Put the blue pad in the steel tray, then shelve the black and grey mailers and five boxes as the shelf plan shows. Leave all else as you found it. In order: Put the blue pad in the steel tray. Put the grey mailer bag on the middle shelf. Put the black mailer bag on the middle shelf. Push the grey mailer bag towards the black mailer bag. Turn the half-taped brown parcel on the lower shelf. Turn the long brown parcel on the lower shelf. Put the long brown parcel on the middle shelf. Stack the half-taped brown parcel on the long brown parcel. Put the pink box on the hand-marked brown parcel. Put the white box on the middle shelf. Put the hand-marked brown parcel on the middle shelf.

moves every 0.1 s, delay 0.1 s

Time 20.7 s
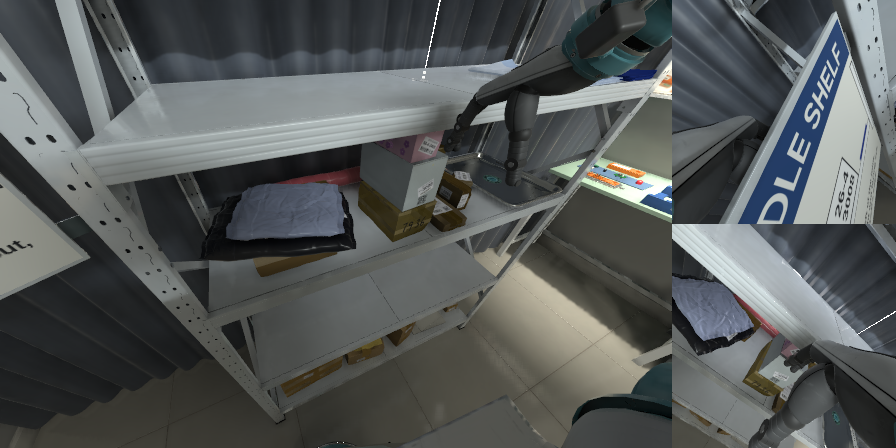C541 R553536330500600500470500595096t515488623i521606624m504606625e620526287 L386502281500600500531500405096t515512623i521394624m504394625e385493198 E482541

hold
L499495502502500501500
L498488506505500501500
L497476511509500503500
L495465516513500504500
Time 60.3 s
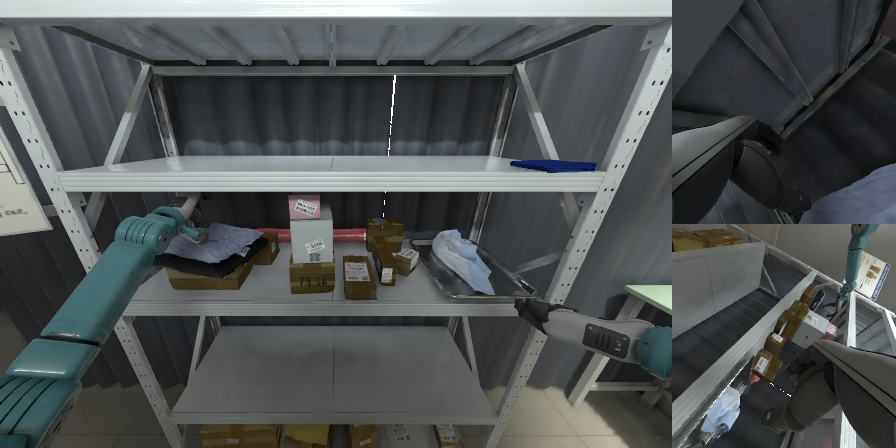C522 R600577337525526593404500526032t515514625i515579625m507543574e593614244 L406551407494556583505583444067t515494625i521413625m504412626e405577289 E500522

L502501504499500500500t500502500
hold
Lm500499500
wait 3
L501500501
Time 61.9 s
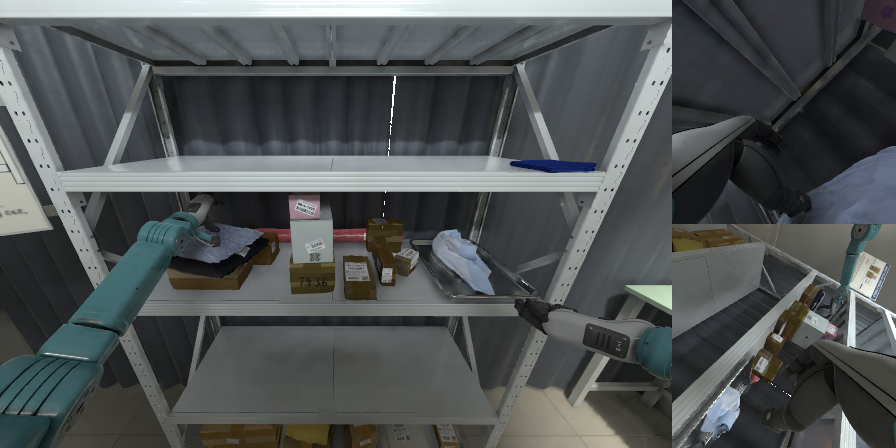C522 R600577337525526593404500526032t515514625i515579625m507543574e593614244 L409559414495557582504582443069t515495625i521411625m504411625e410574293 E500522

L498509494
L496505488
L493503484
L492502482t500504499
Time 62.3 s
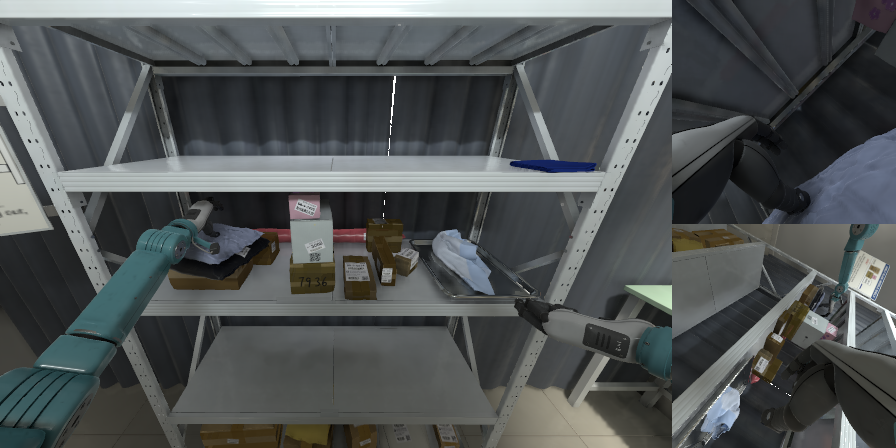C522 R600577337525526593403500526032t515514625i515579625m507543574e593614245 L408562411495557582503582443066t516492625i521411625m504411625e409577291 E500522

L492501480t499506499
L492501479t498507499
L492502479t498508499
L492502480t498508499
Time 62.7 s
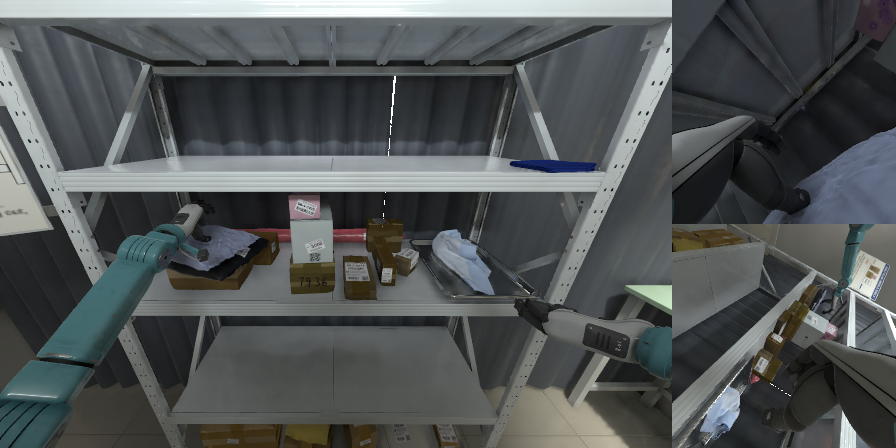C522 R600577337525526593403500526032t515514625i515579625m507543574e593614245 L405562403495557582504582443066t516492624i521411625m504411625e404583285 E500522

L492502480t498509499
L491502479t498510500
L492503479t498510500
L492502480
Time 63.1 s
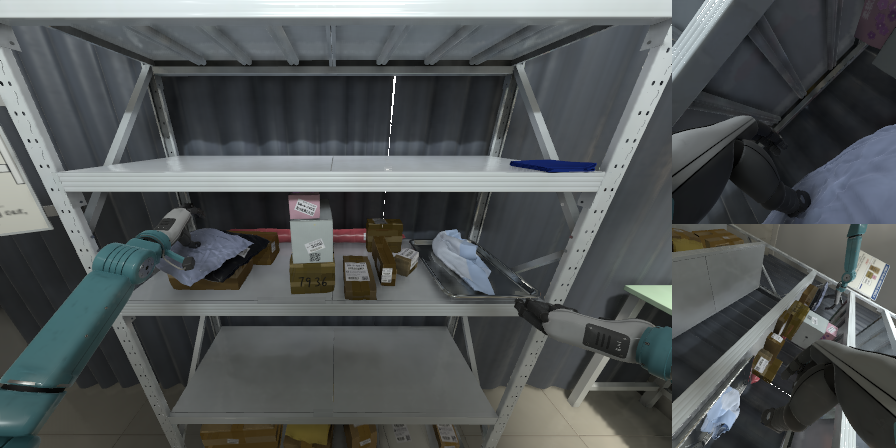C522 R600577337525526593403500526032t515514625i515579625m507543574e593614245 L402562395495557582504582443068t516494624i521411625m504411625e399587279 E500522

L493502483t497509499
L494501486t497509499
L496494492
L498486497
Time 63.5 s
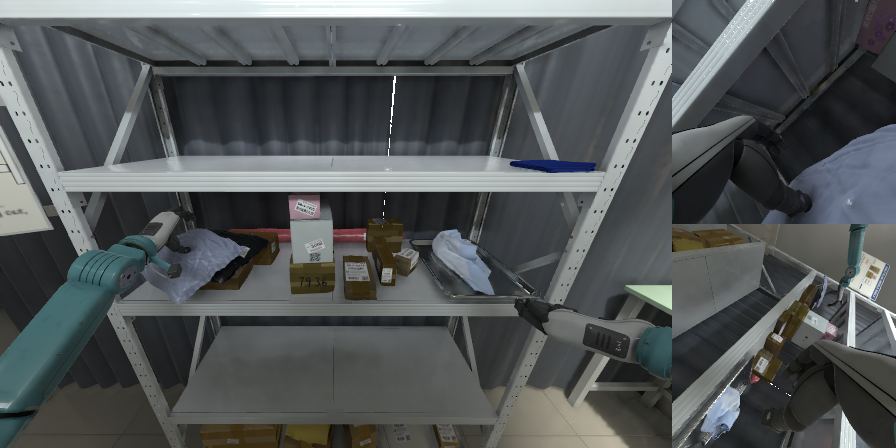C522 R600577337525526593403500526032t515514625i515579625m507543574e593614245 L400562389495557582504582443071t515497625i521411625m504411625e394589273 E500522

L499480498501498500500t498506498
L499478495502494499500
L498484484506488497500t501497500
L494493471510483496500t502494501e524533490
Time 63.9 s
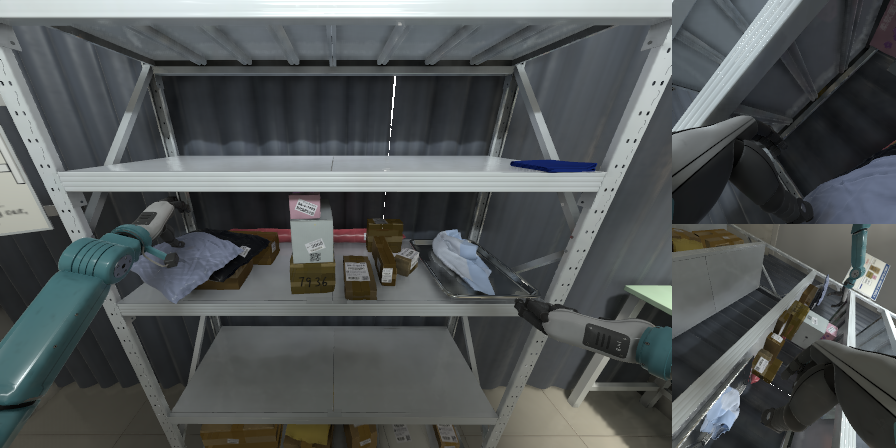C522 R600577337525526593404500526032t515514625i515579625m507543574e593614245 L399554387491556583508583445077t513503623i521411625m504411625e395588274 E500522

L488503456515484497500t502494501
L484507446518489500500t501495501
L482513443520496504500
L482516445520502507500t500499500
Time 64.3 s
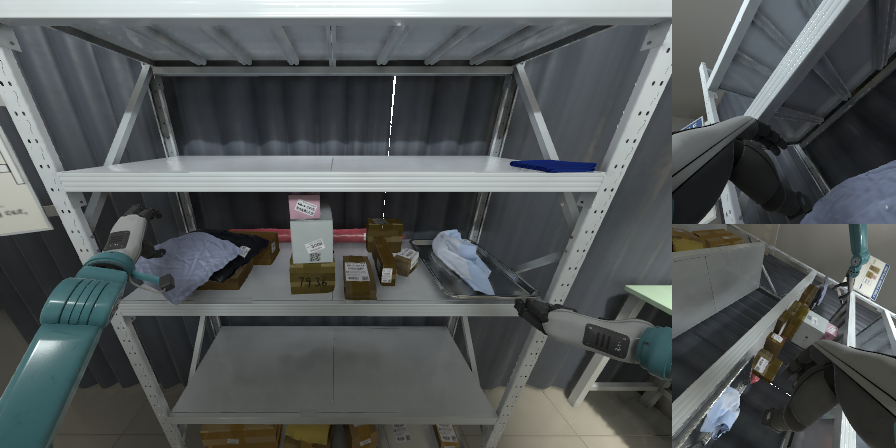C522 R600577337525526593403500526032t515514625i515579625m507543574e593614244 L394554368477537590518592467071t515496624i521411625m504411625e403604265 E500522

L485521455518510508500
L488525467515516506500
L490528479512521504500
L492530487510524503500
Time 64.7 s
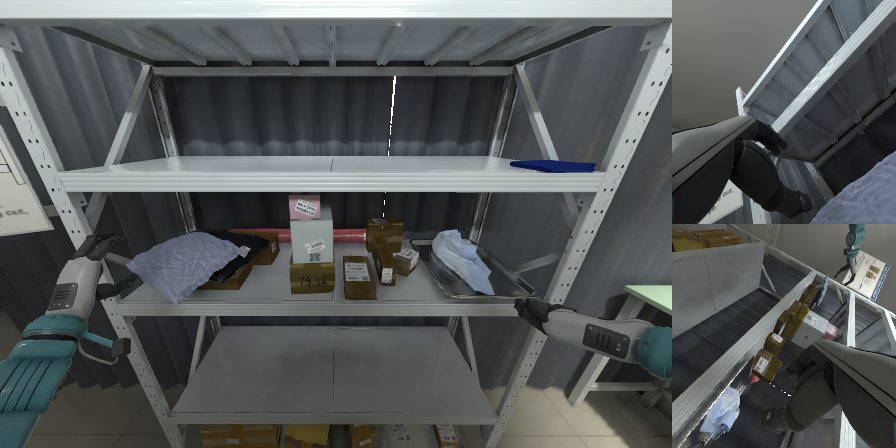C522 R600577337525526593403500526032t515514625i515579625m507543574e593614245 L389562352490513599507599488070t515496624i521411625m504411625e403613241 E500522

L494530493508526503500
L495529497506524502500
L496524499504518501500
L498517500504512501500
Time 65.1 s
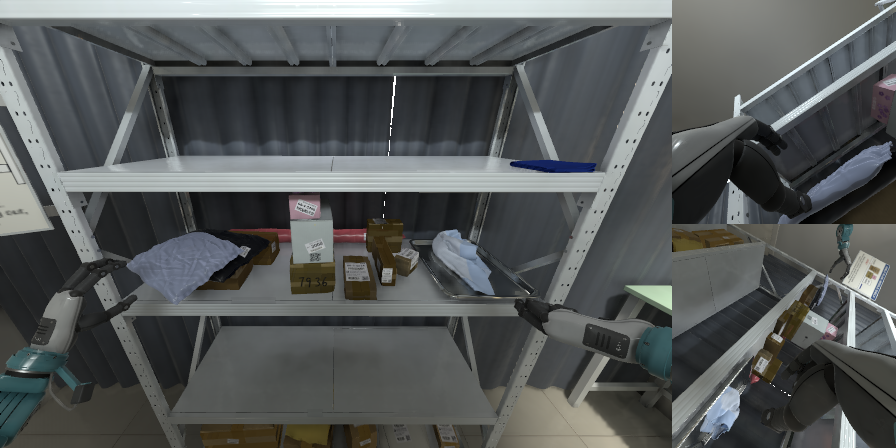C522 R600577337525526593403500526032t515514625i515579625m507543574e593614245 L387574349523502597501600497070t515496624i521411625m504411625e392607235 E500522

L500509500502506501500
hold
hold
L500500500500500500500
hold
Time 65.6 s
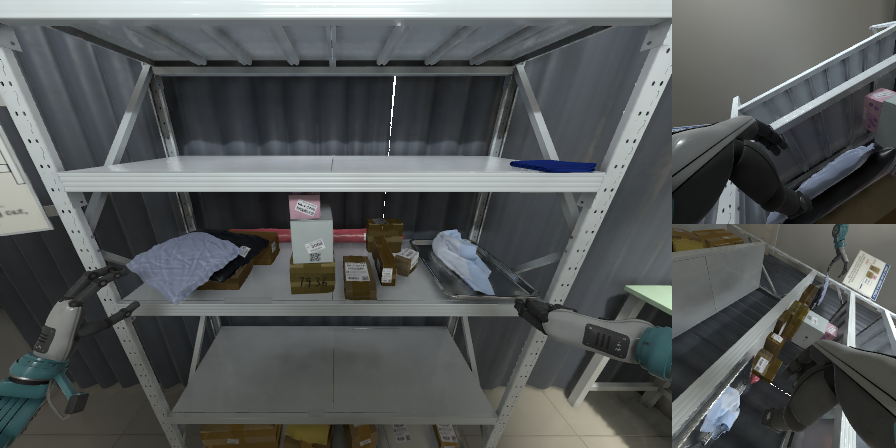C522 R600577337525526593404500526032t515514625i515579625m507543574e593614245 L387577349531500595500600500070t515496624i521411625m504411625e390605237 E500522

hold
L502500508t500494500i500505500m500505500
L504501518
L507503530i500505500m500505500
L509503538500500499500t500496500m500501500
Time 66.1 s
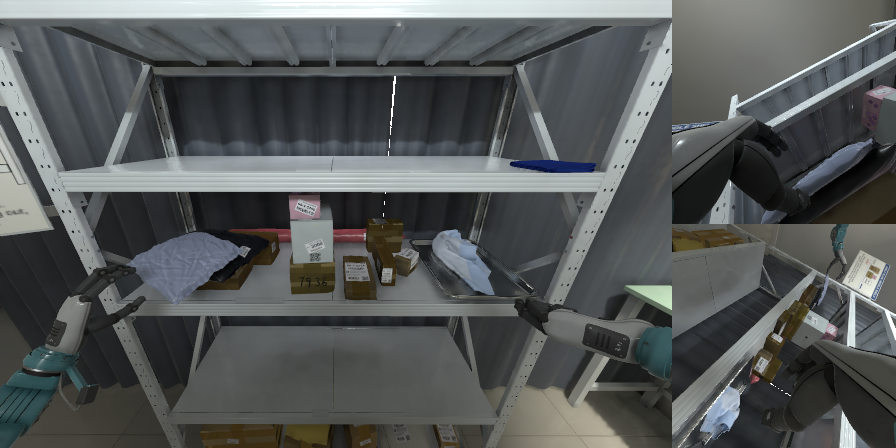C522 R600577337525526593404500526032t515514625i515579625m507543574e593614245 L388578354531500595500600500061t515491624i521415625m504415625e390604241 E500522

L510498539t501485499i500509499m500505499
L510493535t500496500i500503500m500502500
L508490524t500486498i500510499m500506499
L506490514t499507500i500496500m500499500
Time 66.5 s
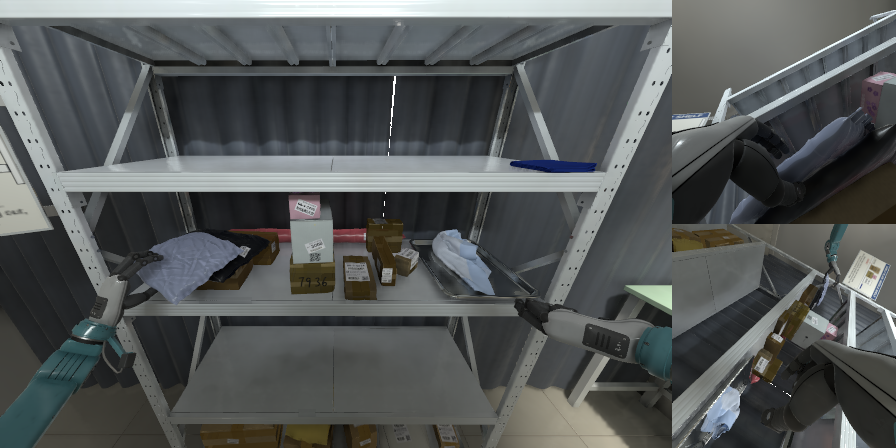C522 R600577337525526593404500526032t515514625i515579625m507543574e593614244 L392576369531499595501600500048t516483624i521421625m504418625e394602256 E500522

L504494506i500496500
Lt500510501
Lt500506501
hold
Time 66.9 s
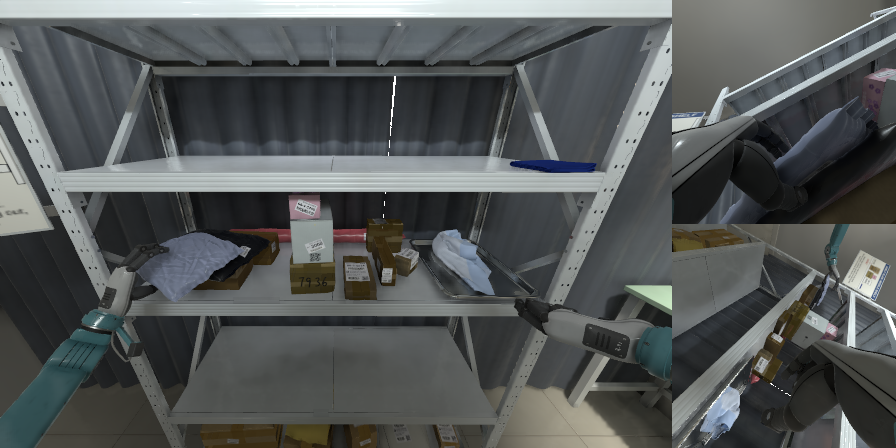C522 R600577337525526593404500526032t515514625i515579625m507543574e593614244 L394574372531500595500600500056t515489624i521418625m504418625e395601259 E500522

Lt500502500
Lt500493500i500506501m500505501
Lt500488500i500511501m500511501
Lt500488500i500512500m500512500
Lt500489500i500513500m500512500
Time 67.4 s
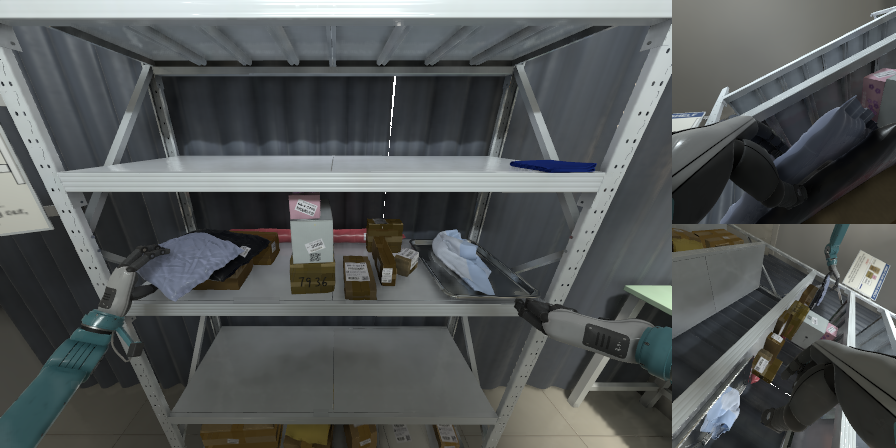C522 R600577337525526593404500526032t515514625i515579625m507543574e593614244 L394574371531500595501600500043t515483625i521425626m504424626e395601259 E500522

Lt500489500i500514500m500513500
Lt500489500i500509500m500512500
Lt500489499i500507499m500506499
Lt500495499m500504499
